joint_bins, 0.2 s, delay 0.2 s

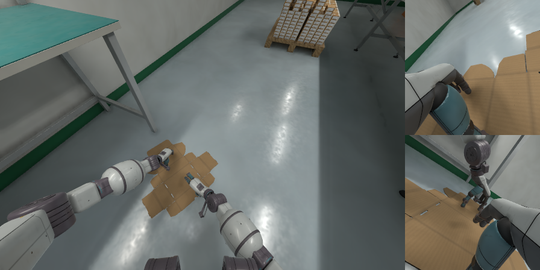R joints 37 12 -34 82 38 -11 -37, 564 63 43, 28 23 -93, 70 62 36, 119, tips 22 -14 150, 30 129 154, 6 130 154. L joints 73 36 -69 66 5 -19 58, 766 254 25, 7 -1 -100, -97 24 -7, 68, tips 29 5 152, 21 -113 155, 8 -54 93. Torso joints 88. Base. Head 0 55. Camera 319 0 997, 57 0 -82, 0 -100 0

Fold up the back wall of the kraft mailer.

128 128 128 128 128 128 128 233 128 128 128 128 128 128 128 128 128 128 128 128 128 128 128 128 103 126 126 127 128 128 128 128 128 128 128 128 128 128 128 128
